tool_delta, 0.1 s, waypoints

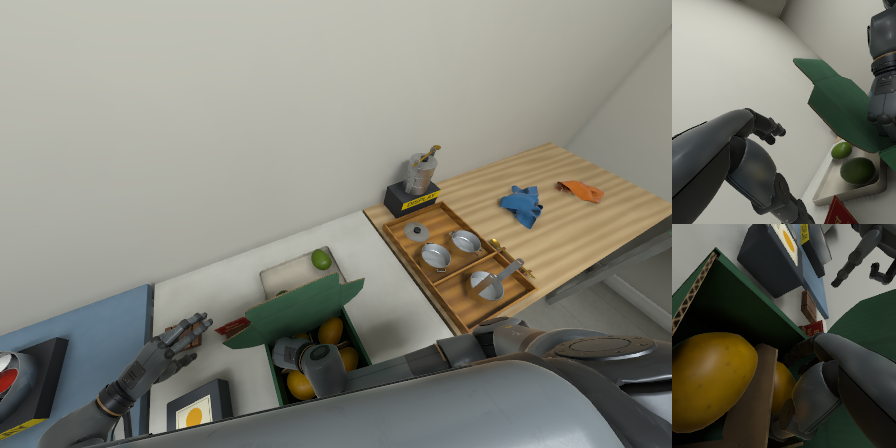R -119 724 130, 4 91 41, -100 2 5, 40, tips 18 8 124, 27 84 125, 6 45 63, -14 43 56. L -334 595 125, 38 65 66, -40 76 -52, 96, tips 17 13 122, 29 -106 123, 6 -107 124, -13 -40 66. Base. Camera 769, 0 77 63, 100 0 0

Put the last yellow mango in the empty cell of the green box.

R500500500500500499486t500501500i500499500m500500500r500499500 L500500499500501500490t500490502i499515501m500511500r500499499 B500500500
